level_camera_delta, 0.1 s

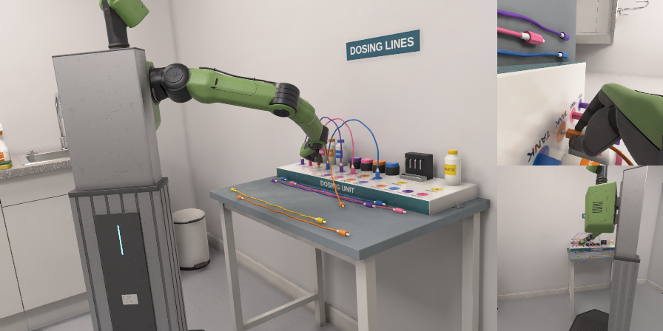R 256 343 1708, 52 59 62, -77 1 64, 3, tips 17 33 125, 16 57 125, 6 45 64, -10 43 56. Base. Camera 1220, -2 19 98, 100 9 0

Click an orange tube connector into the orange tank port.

R500504500500504500497t500508498i501491497m500500500r500500500 B500500500
